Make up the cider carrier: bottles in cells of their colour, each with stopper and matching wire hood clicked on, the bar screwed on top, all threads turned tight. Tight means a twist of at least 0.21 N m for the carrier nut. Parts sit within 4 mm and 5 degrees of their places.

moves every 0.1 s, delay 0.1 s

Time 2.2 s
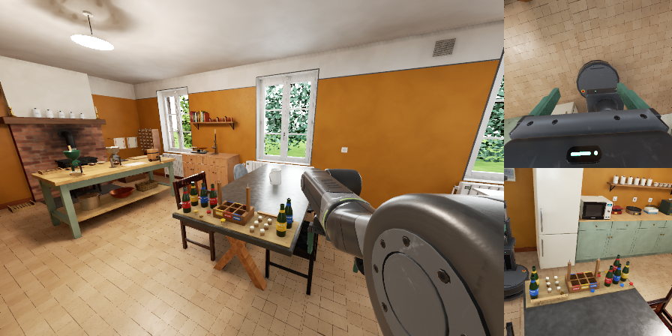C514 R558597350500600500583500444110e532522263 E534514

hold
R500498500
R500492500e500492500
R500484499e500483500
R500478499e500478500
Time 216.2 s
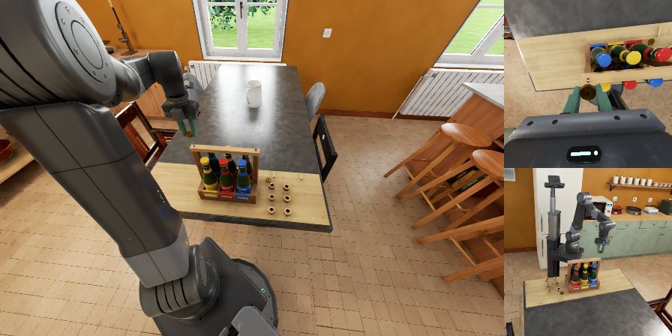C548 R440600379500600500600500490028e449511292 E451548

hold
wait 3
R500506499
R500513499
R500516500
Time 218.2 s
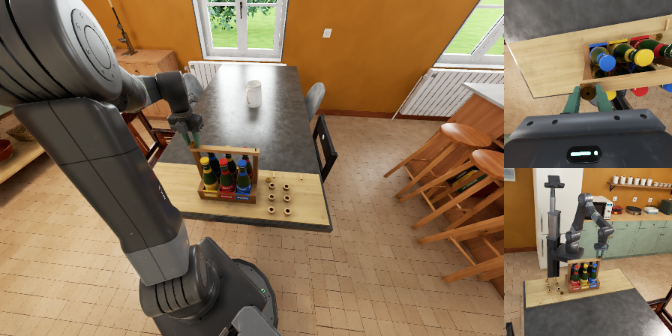C548 R440613379500600500598500478028e448513297 E451548

R499500499500548500500
R499500499500548500500
R499500499500549500500
R498500499500549500500
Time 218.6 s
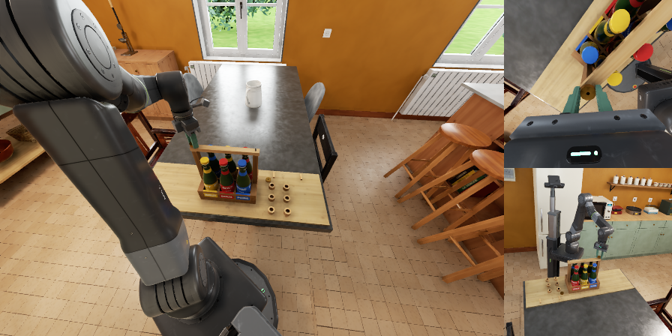C548 R441613379500600500560500420028e448513297 E451548

R498500499500548500500
R498500500500548500500
R498500500500548500500
R498500500500549500500
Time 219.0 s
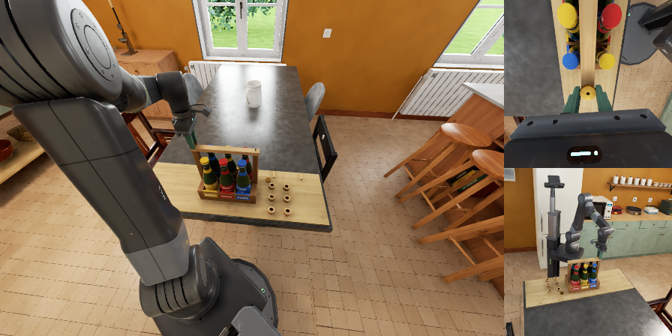C548 R441613379500600500482500402028e448512297 E451548

R498500500500549500500
R498500500500548500500
R498500501500545500500
R499500501500528500500
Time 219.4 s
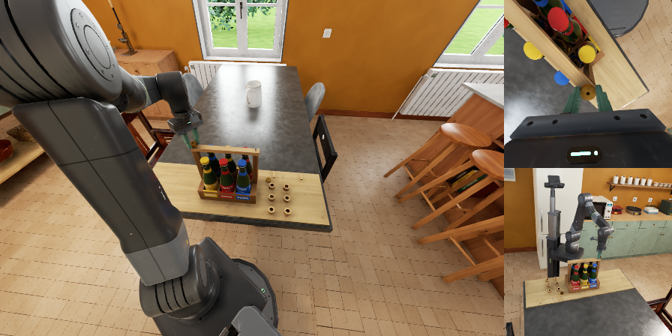C548 R441613379500600500422500438028e448512297 E451548

R499500501501510500500
hold
hold
R499500501501500500512
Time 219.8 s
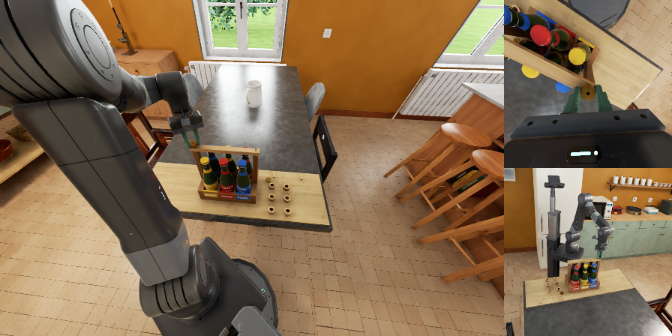C548 R441613379500600500412500452028e448512297 E451548

hold
hold
hold
R499500500500500500500
hold
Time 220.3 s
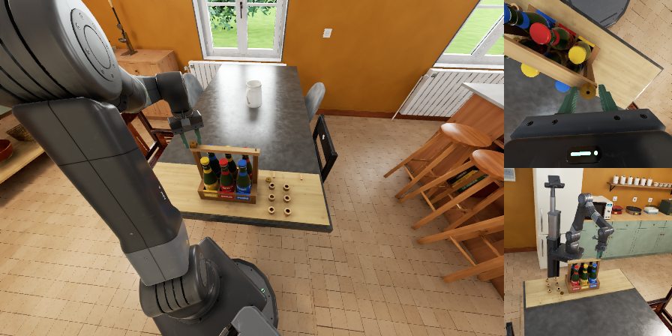C548 R440613379500600500412500452040e448512296 E451548

R500499499500496500500
R500499499500477500500
R500499499500457500500
R500499499501447500500
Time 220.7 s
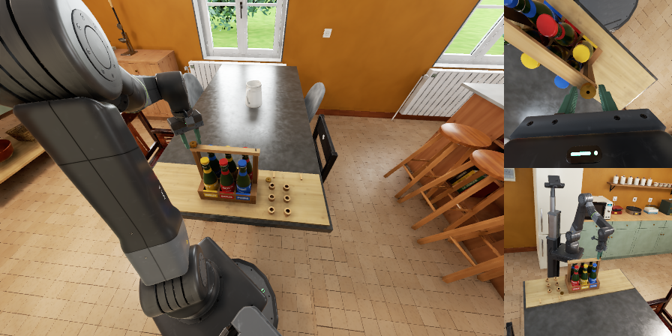C548 R440613379500600500434500425040e448513297 E451548

R500499499501445500500
R500499498500445500500
R500500498499445500500
R500500499500445500500
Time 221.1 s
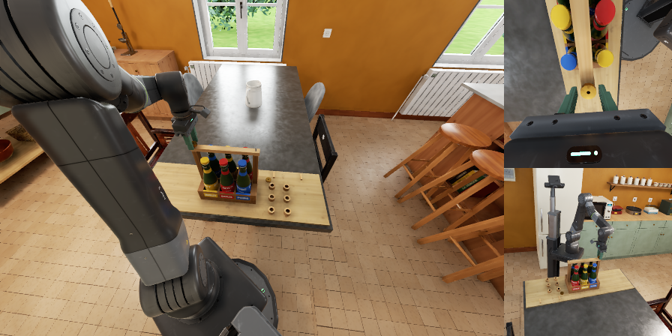C548 R440613379500600500501500400040e448512296 E451548

R500500499500445500500
R500499499500445500500
R500499499500445500500
R500499499500445500500
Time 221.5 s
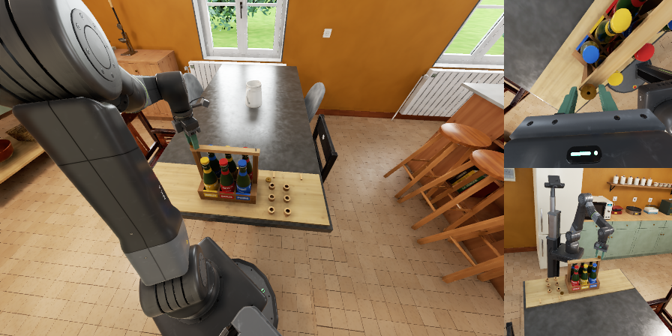C548 R440613379500600500581500442040e448513296 E451548

R500499499500445500500
R500500499500445500500
R500500499500445500500
R500499499500445500500
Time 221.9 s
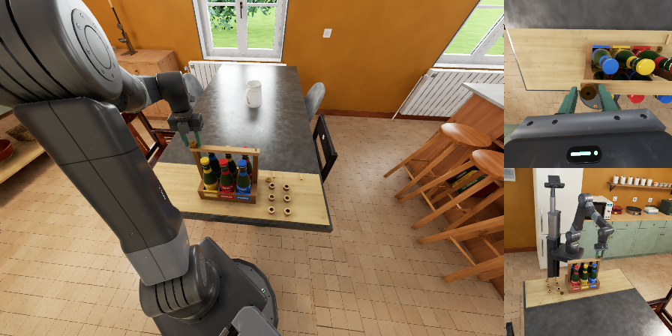C548 R440613379500600500598500522040e448513297 E451548

R500499499501445500500
R500499499501445500500
R500500498500445500500
R500500499500445500500
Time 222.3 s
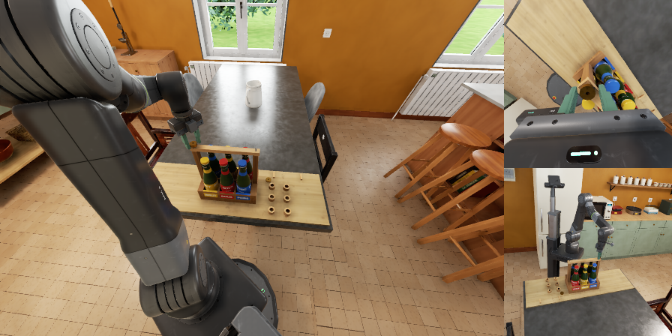C548 R440613379500600500558500581040e448512296 E451548

R500499499500445500500
R500499499500446500500
R499499499501446500500
R500500499501445500500
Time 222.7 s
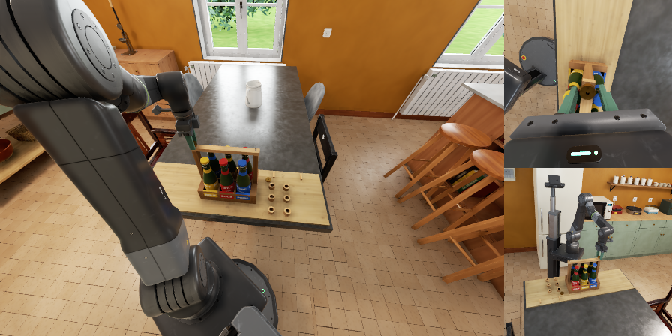C548 R440613379500600500469500595040e448513296 E451548

R500499499500445500500
R500499499500445500500
R500500499501445500500
R500500499501445500500
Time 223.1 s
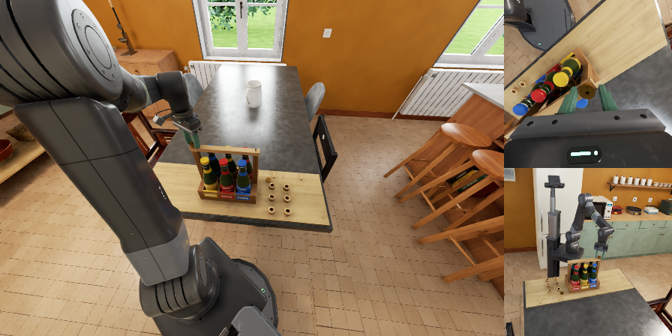C548 R440613379500600500409500540040e448513296 E451548

R500499499500449500500
R500499499500468500500
hold
hold
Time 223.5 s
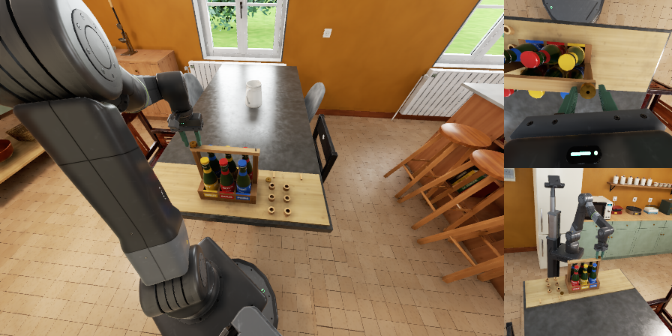C548 R440613379500600500400500492040e448513297 E451548

R500499498500500500477
hold
hold
R499500499
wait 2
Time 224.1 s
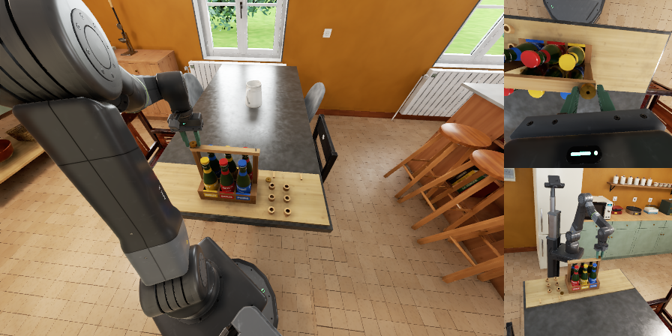C548 R440613379500600500400500492029e448513296 E451548

hold
hold
R500500499500523500500
R500500499500547500500
R500500499500554500500
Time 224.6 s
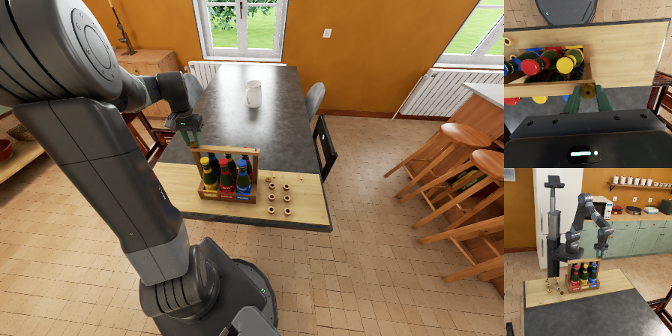C548 R440613379500600500404500527028e448512296 E451548

R499500499500555500500
R499500499500555500500
R499500499500555500500
R499500499500555500500
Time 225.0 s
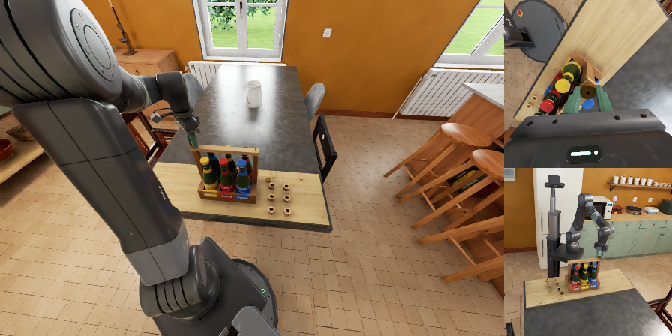C548 R440613379500600500446500584028e448512296 E451548

R499500500500555500500
R499499500500555500500
R499499500500555500500
R499499500500555500500
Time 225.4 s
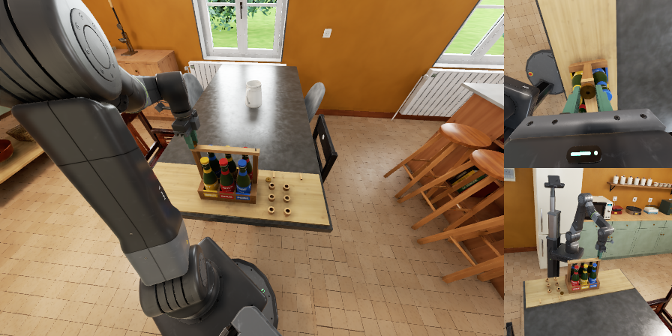C548 R441613379500600500536500593028e448512296 E451548

R499499500500555500500
R499499500500555501500
R499499500500555501500
R499499500500555500500
